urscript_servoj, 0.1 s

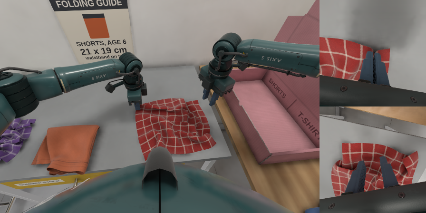R joints 86 38 -97 90 -93 81 -68, 501 -185 887, 0 -1 -100, -86 -51 0, 27. L joints 73 21 -89 74 -104 80 -30, 525 93 816, 0 0 -100, 99 11 0, 2. Torso joints 389. Base. Head 0 50. Camera 106 0 1312, 64 0 -76, 0 -100 0
servoj([1.5096, 0.6696, -1.7016, 1.5772, -1.6239, 1.4092, -1.1890]) # right
rq_move(191) # right
servoj([1.2733, 0.3634, -1.5550, 1.2842, -1.8166, 1.4033, -0.5245]) # left
rq_move(250) # left
set_torso([0.389])
set_base([0.000, 0.000, 0.0000])
set_head([0.0002, 0.8710])

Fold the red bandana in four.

servoj([1.4951, 0.6332, -1.6967, 1.5043, -1.6322, 1.3978, -1.0829]) # right
servoj([1.2656, 0.3696, -1.5587, 1.2936, -1.8219, 1.3961, -0.5188]) # left
rq_move(248) # left
set_base([0.000, 0.000, 0.0001])
